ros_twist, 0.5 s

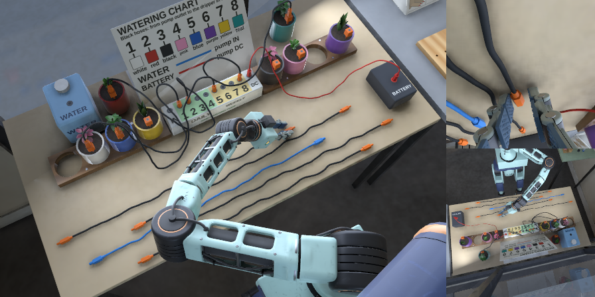R 477 -162 23, 4 -71 -70, 100 6 0, 24. Base. Camera 47 268 1200, 36 -18 -92, -45 -89 -1

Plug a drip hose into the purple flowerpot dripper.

twist: {linear: {x: -0.001, y: 0.001, z: 0.001}, angular: {x: 0.00, y: 0.00, z: 0.01}}
gripper: {position: 0.000}
cmd_vel: {linear: {x: 0.000, y: 0.000}, angular: {z: 0.000}}
